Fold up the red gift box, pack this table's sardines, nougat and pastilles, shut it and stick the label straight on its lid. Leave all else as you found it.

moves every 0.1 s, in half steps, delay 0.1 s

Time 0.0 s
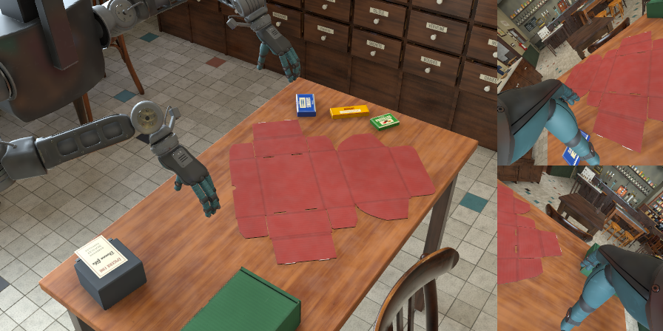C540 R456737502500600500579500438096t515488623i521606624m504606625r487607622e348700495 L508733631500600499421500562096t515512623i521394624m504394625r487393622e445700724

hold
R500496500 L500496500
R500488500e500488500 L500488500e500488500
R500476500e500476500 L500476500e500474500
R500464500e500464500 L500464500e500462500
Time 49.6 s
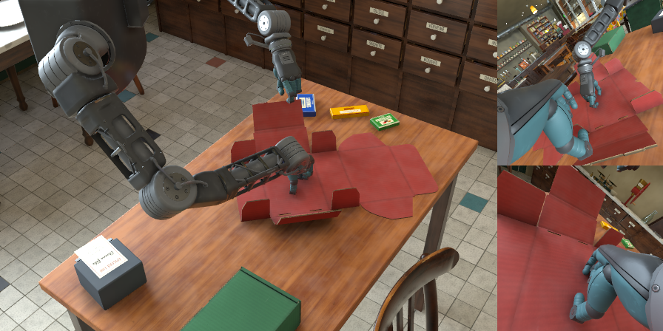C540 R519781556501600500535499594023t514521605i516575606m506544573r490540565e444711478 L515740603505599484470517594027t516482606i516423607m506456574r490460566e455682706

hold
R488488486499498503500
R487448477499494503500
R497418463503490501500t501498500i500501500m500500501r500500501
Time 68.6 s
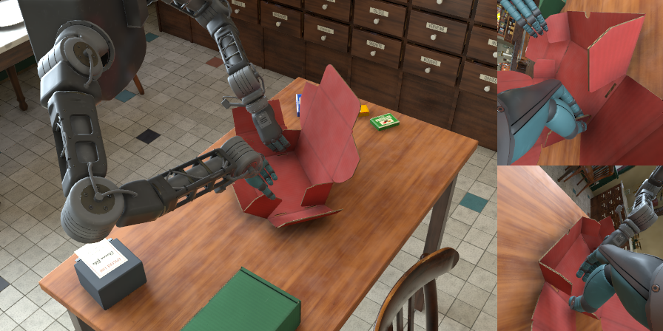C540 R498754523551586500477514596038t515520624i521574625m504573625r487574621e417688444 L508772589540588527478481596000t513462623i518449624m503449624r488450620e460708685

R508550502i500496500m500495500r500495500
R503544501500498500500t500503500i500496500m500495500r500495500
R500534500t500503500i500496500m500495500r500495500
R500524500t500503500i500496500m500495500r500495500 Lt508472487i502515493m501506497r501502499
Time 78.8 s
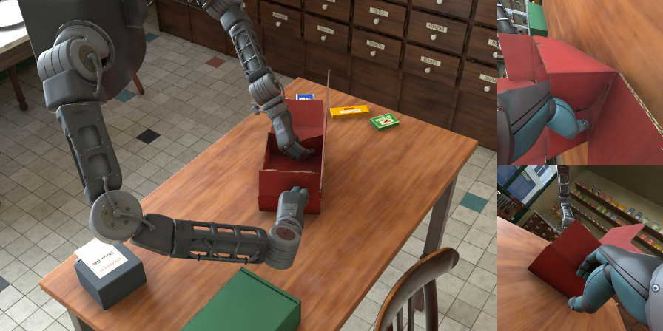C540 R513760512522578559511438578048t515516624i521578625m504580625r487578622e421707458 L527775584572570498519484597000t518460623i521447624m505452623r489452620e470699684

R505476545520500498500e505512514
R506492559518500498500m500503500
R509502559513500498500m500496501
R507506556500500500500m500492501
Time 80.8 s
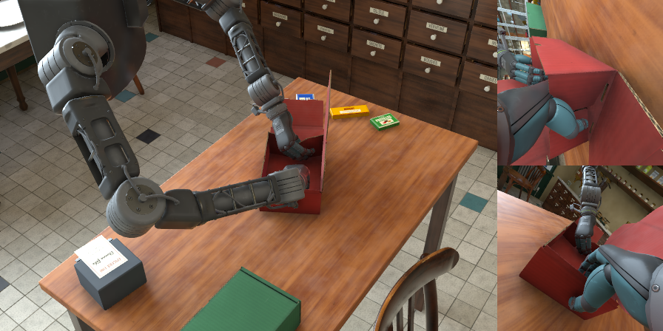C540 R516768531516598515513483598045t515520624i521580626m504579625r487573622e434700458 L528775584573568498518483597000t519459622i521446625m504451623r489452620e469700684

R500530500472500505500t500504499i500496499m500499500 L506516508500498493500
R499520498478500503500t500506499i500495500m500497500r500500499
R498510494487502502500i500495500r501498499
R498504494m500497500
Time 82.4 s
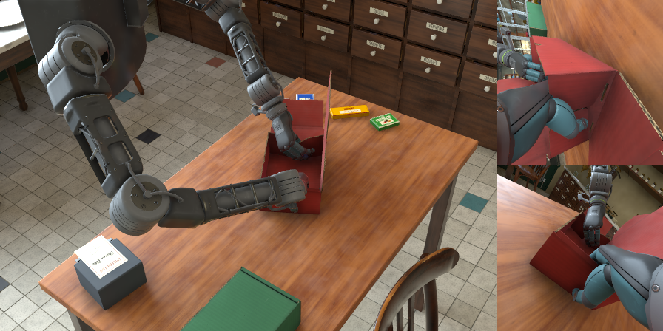C540 R516773528516598512513486598022t515535622i521572625m504572625r488572621e434700458 L528775584574568498518484597000t519459622i521445625m504451623r489452620e469700684

Rt501510497i500487497m501492498
Rt501511497i500487497m501492498r500496499
Rt501511496i500486496m500492498r500496499
Rt501512496m500492498r500496499
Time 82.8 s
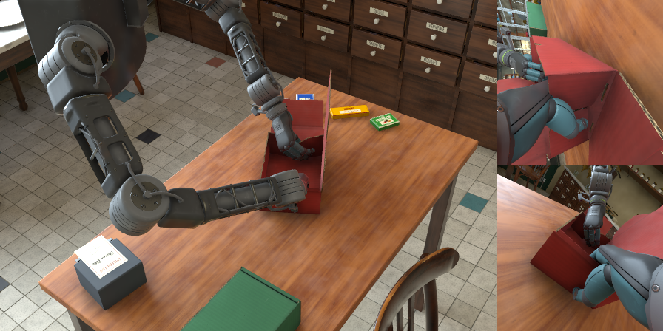C540 R516773528516598511513486598018t515537622i521570625m504570625r488570621e434700458 L528775584574568498518484597000t519459622i521445625m504451623r489452620e469700684

Rt501513495i499486496m500492497
Rt502514495m500492498r500496499
Rt502515494i499486496m500492497
Rt502516494i499485496m500492497r500496499
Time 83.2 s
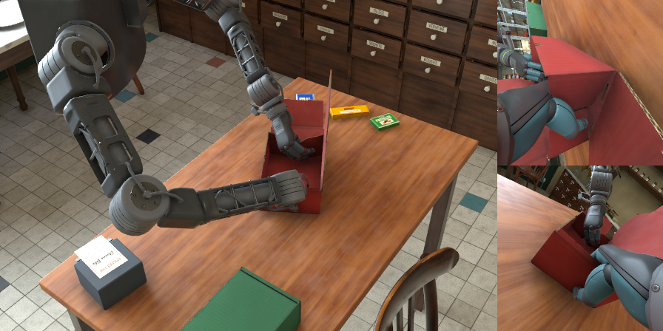C540 R516773528516598511513487598015t515538621i521568625m504568625r487568621e434699458 L528775584574568498518484597000t519459622i521445625m504451623r489452620e469700684

Rt502517494i500485496m501491497
Rt502517493i500484495r500496499
Rt503518492i500484495m501491497r501496499
Rt503519492i499483495m500490497r501495499
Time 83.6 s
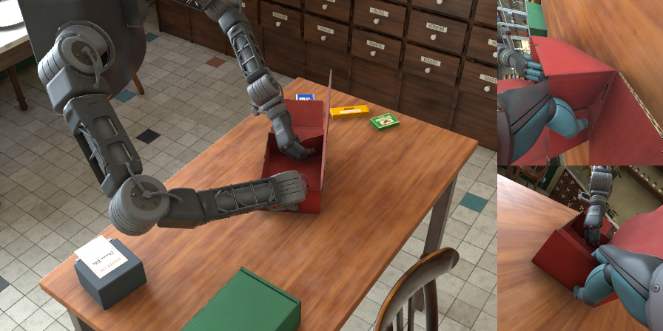C540 R516773527516598511513487598011t515540621i522566625m505567625r487567621e434699458 L528775584574568498518484597000t519459622i521445625m504451623r489452620e469700684

hold
hold
Rt503520491i499483494m500490496r500496499
hold
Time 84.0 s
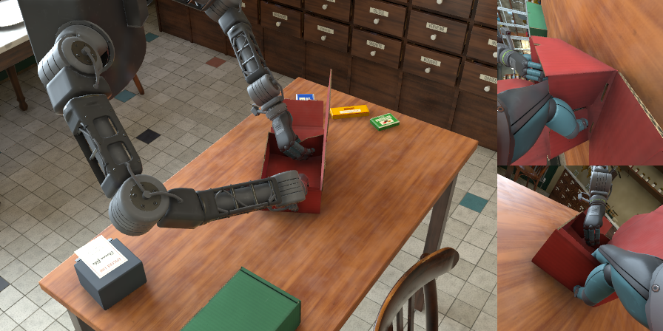C540 R516773527516598511513486598010t515540621i521565625m504565625r488566621e434699458 L528775584574568498518484597000t519459622i521445625m504451623r489452620e469700684

R501500497499502498500
R502498492495502493500
R502498492495502489500
R500498493494502487500t502518492m500490496r500495499
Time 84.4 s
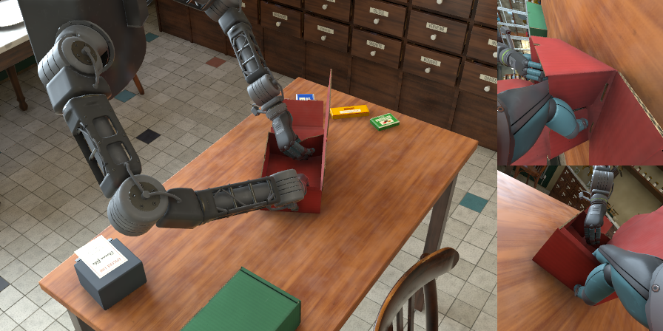C540 R516773527520598509513488598006t516543620i521564625m504565625r488566621e433699457 L528775584574567498518484597000t519459622i521445625m504451623r489452620e469700684

R498498497494502487500
R498496497494502485500
Rt503515493i499484494m501490496r500494498
R501498497
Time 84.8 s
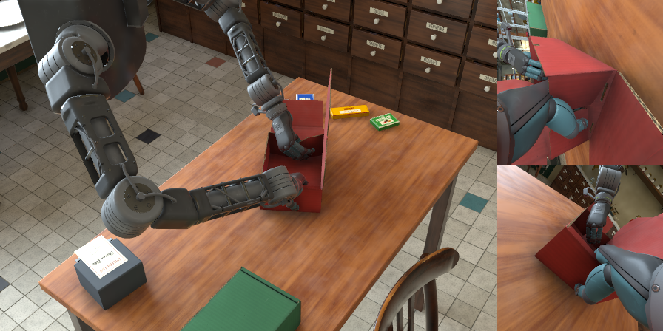C540 R516772526528596505513491599004t515544620i521562624m504563625r487564621e431698455 L528774584574567498518484597000t519459622i521445625m504451623r489452620e469700684

R502498496499502498500
hold
hold
R498500497494502477500
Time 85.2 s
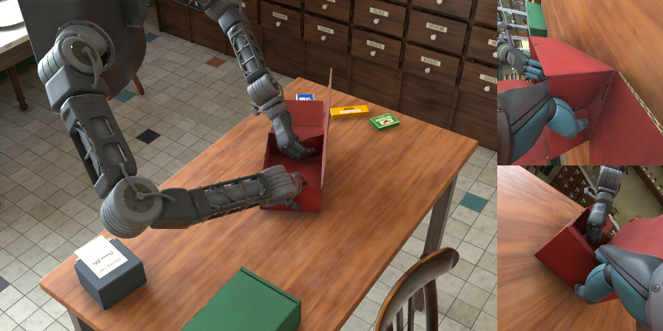C540 R516772526528596505513491599004t515544620i521562624m505563625r487564621e431698455 L528774584574567498518484597000t519459622i521445625m504451623r489452620e469700684

R495502496489504456500
R489504495487506446500
R491504497490504446500
R493506497491502455500t500518492i499485495
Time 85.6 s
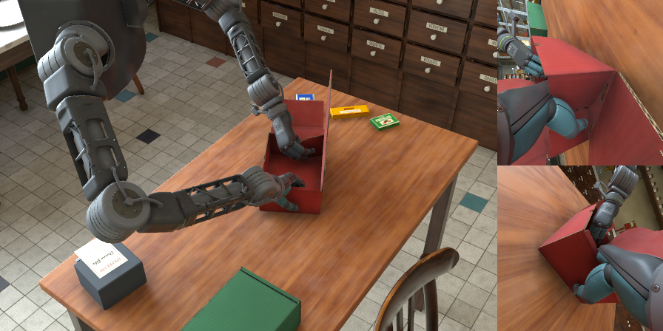C540 R516772527557582496514495599004t519542622i521560624m505561624r487562620e422700452 L528775584574568498518484597000t519459622i521445625m504451623r489452620e469700684

R494514495492502467500
R494528492490500478500t497522490i499488496m500493497
R493538490488498486500t499525488i498486495m500493498r500499500
R493540490
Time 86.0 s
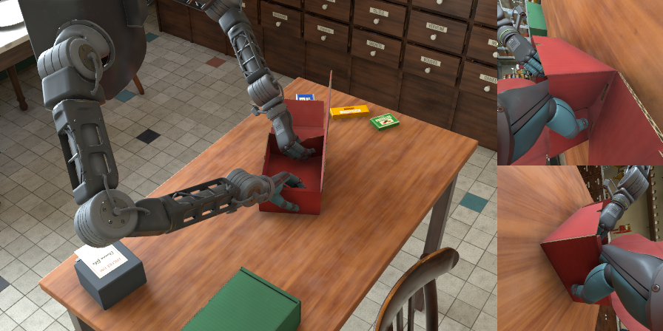C540 R516772527565576492515498599004t520541622i521559624m505560624r487561620e418704454 L528775584574568498518484597000t519459622i521445625m504451623r489452620e469700684

hold
hold
hold
R494534492506498484500t499518492i500489496m500495498
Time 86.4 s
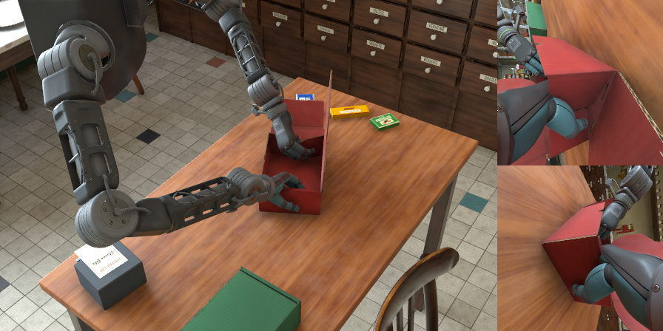C540 R516772527564576491515499599004t519541622i520559625m505560624r487562620e418704454 L528775584574568498518484597000t519459622i521445625m504451623r489452620e469700684

R494532492516498484500t499514495i500492497m500496499r500500501
R493532493518498483500t498511496i500495498m500498499
R494532492513496484500t498510497i500497499
R492532491495494486500t498509497i500499500m499500500
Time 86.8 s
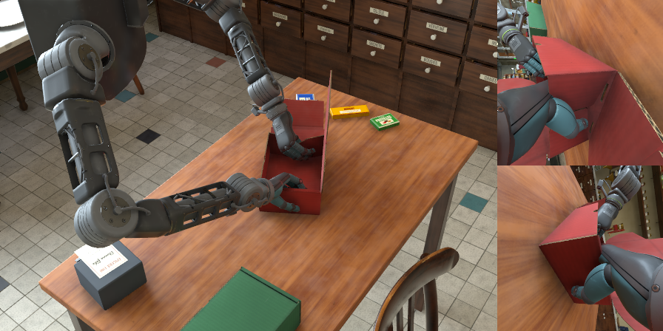C540 R516772527566575498517488598006t518537624i521557624m505559624r487562621e418702452 L528775584574568498518484597000t519459622i521445625m504451623r489452620e469701684

R492534491474494491500t498509497
R490538492465492495500t498507498i500499500
R492538491462492494500t499505499i500499500m500499500
R490536490468496493500t499504499e485532525
